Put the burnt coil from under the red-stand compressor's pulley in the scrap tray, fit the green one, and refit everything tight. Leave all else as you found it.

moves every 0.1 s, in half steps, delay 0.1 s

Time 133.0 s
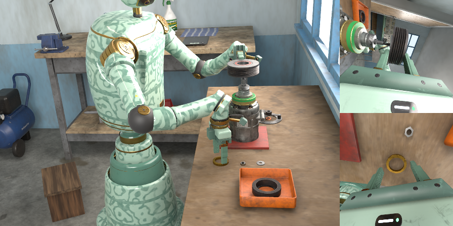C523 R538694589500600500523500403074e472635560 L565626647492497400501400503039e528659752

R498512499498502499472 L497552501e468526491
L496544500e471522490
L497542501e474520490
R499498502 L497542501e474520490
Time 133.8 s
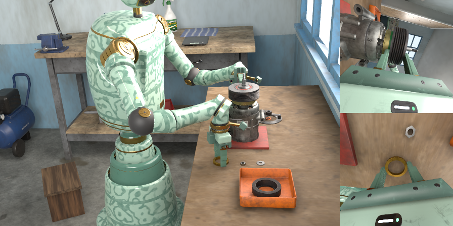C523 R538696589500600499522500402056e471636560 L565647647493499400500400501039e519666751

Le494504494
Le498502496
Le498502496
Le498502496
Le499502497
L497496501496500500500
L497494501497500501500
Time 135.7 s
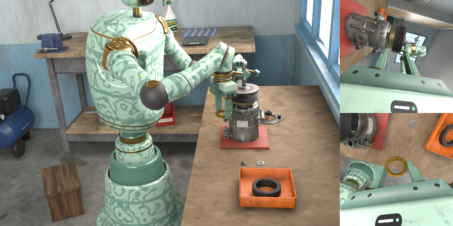C523 R543645598500600500538500408056e487608558 L567648669489513401498401487043e523657772

R522406538500488500500 L541520521542498476500
R532420553500488500500e551430536 L544520512542502478500e551456495
R543442569500490500500 L545520505542506483500
R550466582500490500500 L545520505543506485500
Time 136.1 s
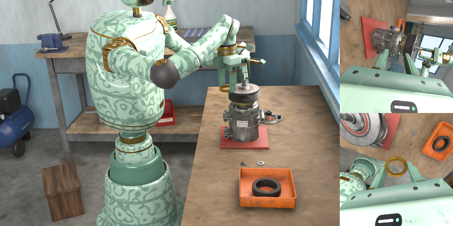C523 R549626608500600500546500411056e498593565 L576653673493545411482411457043e534647772

R553486588500488500500 L545520505543506485500
R553498588501488498500 L544518504543508485500
R550506582501490498500 L543518506544510488500
R542508568501492498500 L543520506544510488500
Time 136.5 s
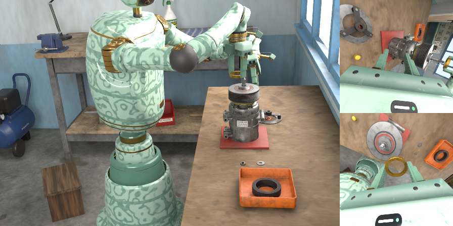C523 R561624627499600499553500415056e513591582 L586658674495571430470432433043e545636764

R527506545501494498500 L540526507544510488500
R511502520 L537532508543510490500
L530536508544512491500
L523540508544512491500
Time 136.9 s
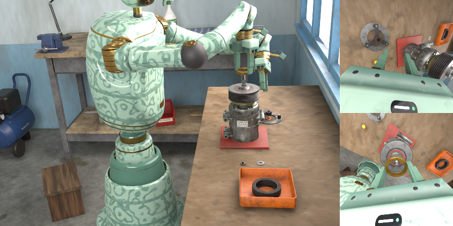C523 R566625635500600500556500417056e516592587 L595665676496590457459460418043e552627751

L517544510543512493500
L510546510542514494500
L504546509537512496500
L500544507530508496500
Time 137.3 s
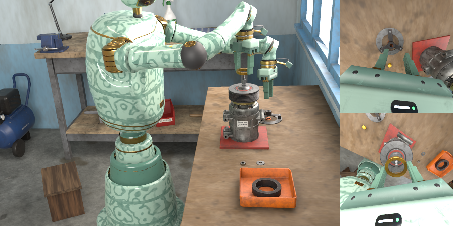C523 R566625635500600500556500417056e516592587 L599674678498599489449489415043e553624738

L499542506518506497500
L498536503
L499526502
L500510500500500500500
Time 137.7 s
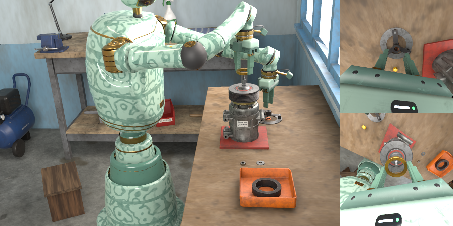C523 R566625635500600500556500417056e516592587 L599683679500600500446500416043e552626734

hold
L498498499
hold
hold
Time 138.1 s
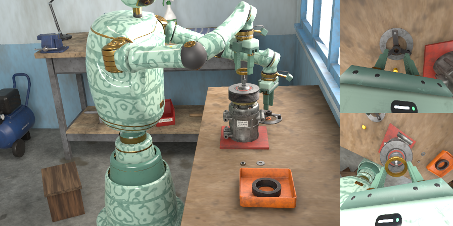C523 R566625635500600500556500417056e516592587 L599684679500600500446500416043e552626734

hold
L499500502
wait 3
R497520501
R497544501
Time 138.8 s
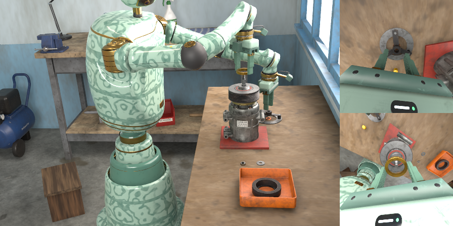C523 R566625635500600500556500417056e516593587 L599684679500600500446500416043e552627734

R498552499501500498500
R498550499
R497542501 L500498500
R499532502
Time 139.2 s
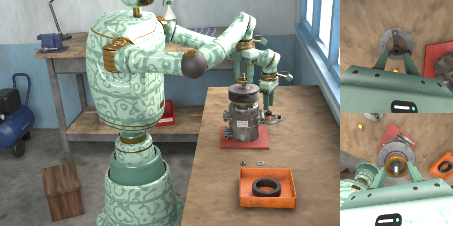C523 R566637634500600500556500417056e516602586 L599684679500600500446500416043e552627734

R499516502
hold
hold
R497504501500548500500
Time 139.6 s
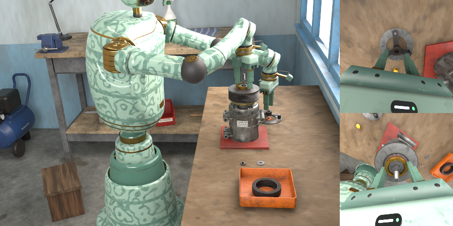C523 R566640634501600500556500417056e516604586 L599684679500600500446500416043e552627734

R497504501500594500500
R497504501499612502500
R497502501499614502500e500468500
R497502501497614501500
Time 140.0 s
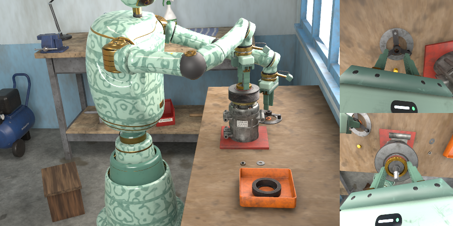C523 R566640635501600500493500400056e515597585 L599684679500600500446500416043e552626734

R497504498497614501500
R497504498497612501500
R497504498497614501500
R497504498498614503500
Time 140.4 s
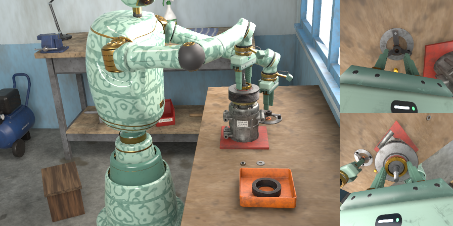C523 R566640635501600500420501440056e514589584 L599684679500600500446500416043e552626734

R495504497498612503500
R495504497496612502500
R495504497496614502500
R493504496498614503500
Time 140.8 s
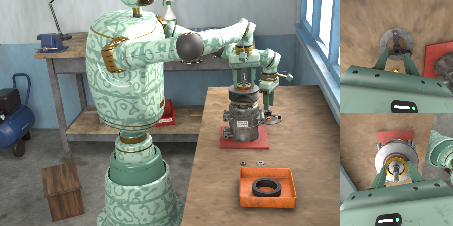C523 R567640635501600500402501520056e513581586 L599684679499600500446500416043e552626734

R492504498498614503500
R492504498498614503500
R492504498498614503500
R490504497498612503500
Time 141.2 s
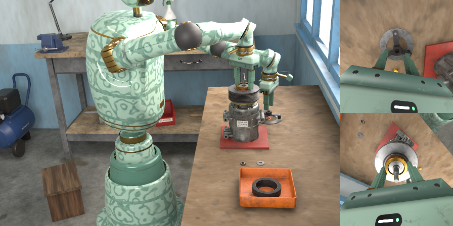C523 R567640635501600501452500587056e512573588 L599684679499600500446500416043e552626733

R490504497498614503500
R490504497498614503500e495472516
R489504498497612501500e499490506
R491504499497612501500e501504498
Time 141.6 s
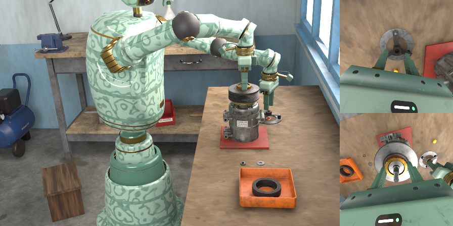C523 R567640635501600501534499594056e511568591 L599684679499600500446500416043e552626733

R491504499498612503500e503504502
R491504499498614503500e499492506
R491504499498606503500
R491504499498566503500
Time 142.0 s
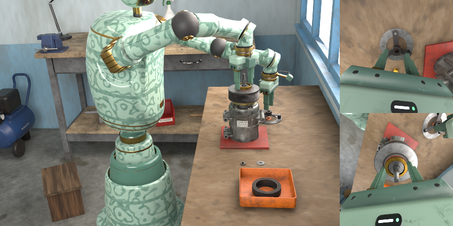C523 R567640635502600501593498537056e511566592 L599684679500600500446500416043e552626733

R491504499498524503500
hold
hold
R493504500498478503536 L498522499501500498500
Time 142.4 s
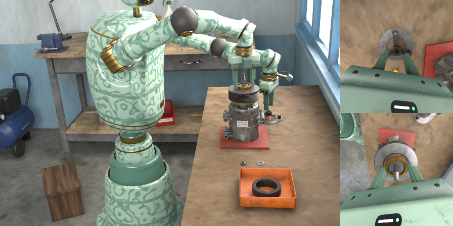C523 R567640635502600501598498518056e510565593 L599684679499600500446500416043e552626734

R493504500500450504500 L498542499
R496502500501420503500 L497536498
R498498499502396501500 L500520500500500500472
R497498501500384500500 L500508500
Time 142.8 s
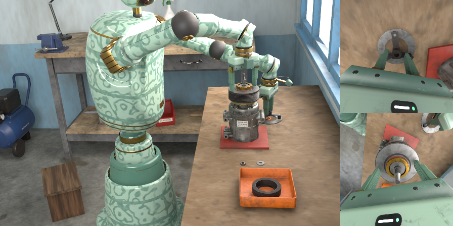C523 R566640634500600501580499559092e511571589 L599691678500600500445500416043e551629732

R499498502500382500500
R500498500502382501500
R500500500502382501500
R497500501502382501500
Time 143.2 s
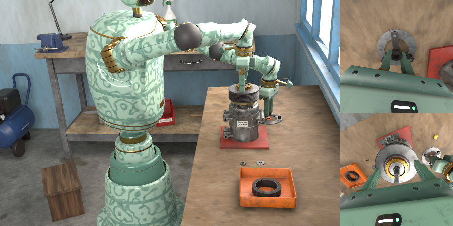C523 R566640635500600501504499600092e513580586 L599692678500600500445500416025e551629731

R500498500502382501500
R500498500500384500500
R499498502500382500500
R497500501502382501500
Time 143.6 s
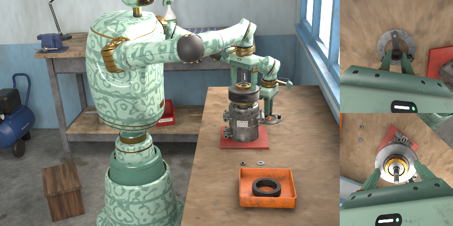C523 R566640634499600500424500565092e514588585 L599692678500600500445500416025e551629731

R499500502502384501500
R500498500501382498500
R499498502501382498500
R498500499500384500500
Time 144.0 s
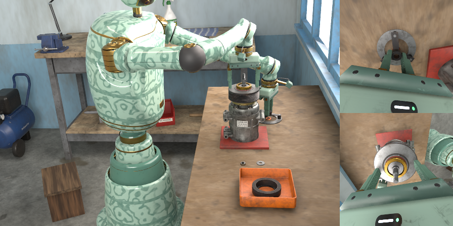C523 R566640634500600500402500481092e515596585 L599692678500600500445500416025e551629731

R500500500502384501500
R499498502502382501500
R499498502500382500500
R500498500500382500500
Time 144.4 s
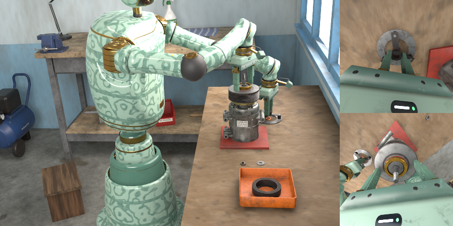C523 R566640635500600500453500412092e516604586 L599692678500600500445500416025e551629731

R500500500500384500500
R497500501501384498500e501512503
R497498501500392500460e498496496
R498498499500432500460
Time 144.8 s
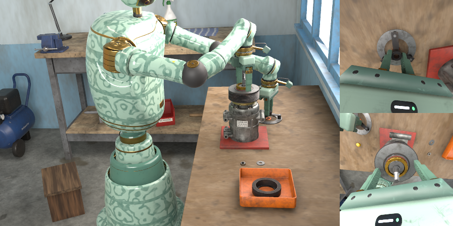C523 R566640635501600500539500408086e516607587 L599692678500600500445500416025e551629731

R500498500500476500474
R499500502
hold
hold
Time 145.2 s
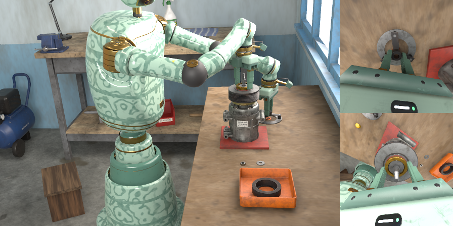C523 R566640634501600499557499418057e516608587 L599692678500600500445500416025e551629731

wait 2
R499500502500548500500 L499480502
R499500502500596500500 L496464507
R499500502500610500500 L494466527
R498500499500612500500 L491476548
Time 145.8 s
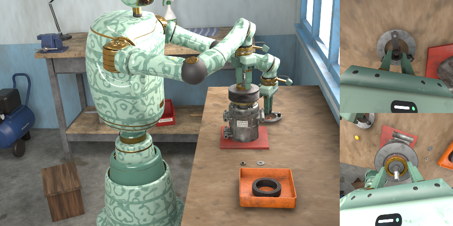C523 R566640634500600500514500401057e516602586 L598687679500600500445500416025e551628736

R498500499500612500500 L488486560
R498500499498612499500 L487496562
R498500499498612499500 L486500561
R498502499497612501500 L485498563
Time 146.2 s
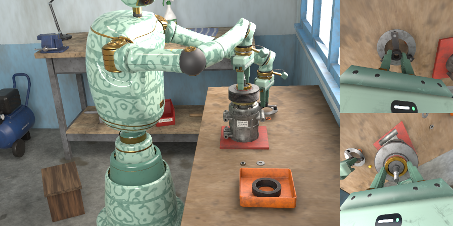C523 R566640635501600500434500425057e515593585 L596686692500600500446500416025e551629750

R498502496497612501500 L485500563
R498502496497612501500 L488504558
R498502496497612501500 L490518541
R498502496497612501500 L494528522
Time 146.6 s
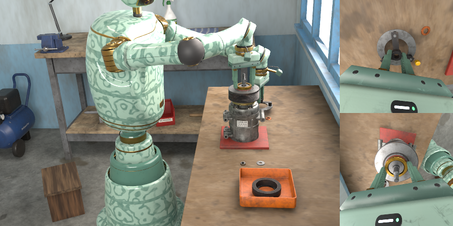C523 R567640635500600500400500500057e514585585 L594687705500600500446500416025e548631762

R496502495497612501500 L499524506
R495502497497612501500 L499516502
R495502497497612501500 L498506499
R495502497497612501500
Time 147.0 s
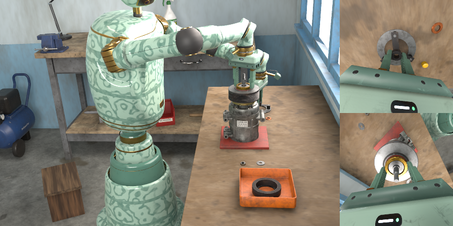C523 R567640635500600501434500576057e513577587 L593692707500600500445500416025e547633762

R495502497496612502500
R495502497496610502500
R494502499497612501500
R494502499497612501500e495474513
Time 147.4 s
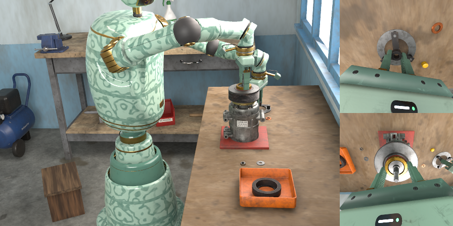C523 R567640635500600501514499599057e511569590 L593692707500600500445500416025e547633762

R494502499496612502500e498488508
R494502499496612502500e498494503
R494502499496610502500e503498506
R496502500496604502500
